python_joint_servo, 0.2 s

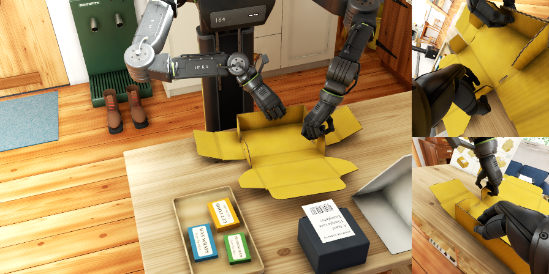R joints 63 33 -83 112 40 -55 81, 475 40 53, -13 44 -89, 97 25 -2, 0, tips 15 38 103, 18 49 105, 4 45 105, -10 42 101, -23 44 92. L joints 80 28 -90 68 96 -59 -56, 620 113 48, 20 23 -95, -6 97 22, 15, tips 14 -20 90, 14 -59 91, 5 -37 62, -8 -34 56, -18 -33 50. Torso joints 671. Base. Camera 1597 -351 896, -78 11 -62, 19 98 -7
right.servo_j([1.106, 0.568, -1.445, 1.959, 0.700, -0.963, 1.411])
right.gripper.move(0.000)
right.move_thumb(0.015, 0.038, 0.103)
right.move_index(0.018, 0.049, 0.105)
right.move_middle(0.004, 0.045, 0.105)
right.move_ring(-0.010, 0.042, 0.101)
right.move_little(-0.023, 0.044, 0.092)
left.servo_j([1.396, 0.497, -1.564, 1.187, 1.673, -1.022, -0.973])
left.gripper.move(0.015)
left.move_thumb(0.014, -0.020, 0.090)
left.move_index(0.014, -0.059, 0.091)
left.move_middle(0.005, -0.037, 0.062)
left.move_ring(-0.008, -0.034, 0.056)
left.move_little(-0.018, -0.033, 0.050)
torso.move(0.671)
base.move(0.000, 0.000, 0.000)

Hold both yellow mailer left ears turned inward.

right.servo_j([1.103, 0.566, -1.448, 1.952, 0.703, -0.961, 1.409])
right.move_thumb(0.015, 0.070, 0.081)
right.move_index(0.016, 0.029, 0.095)
right.move_middle(0.004, 0.033, 0.098)
right.move_ring(-0.009, 0.038, 0.099)
left.servo_j([1.395, 0.497, -1.565, 1.187, 1.671, -1.019, -0.973])
left.move_thumb(0.014, -0.019, 0.091)
left.move_index(0.014, -0.058, 0.091)
